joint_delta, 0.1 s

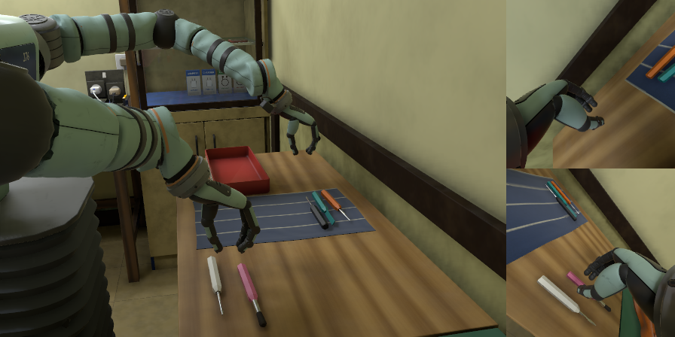R joints 68 77 -78 135 57 -80 110, 435 -215 862, 0 0 -100, 100 4 0, 21, tips 13 23 105, 18 56 106, 4 56 106. L joints 93 52 -97 81 76 -52 80, 655 194 874, 0 0 -100, -100 0 0, 20, tips 13 -23 105, 18 -56 105, 3 -55 105. Torso joints 217. Base. Camera 388 -828 1191, 13 94 -32, 99 -15 -3

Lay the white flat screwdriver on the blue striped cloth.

R502499500499503499499501t500499500m500500500 L500500500501500500501501t500500500i500500500m500500500 B500500500
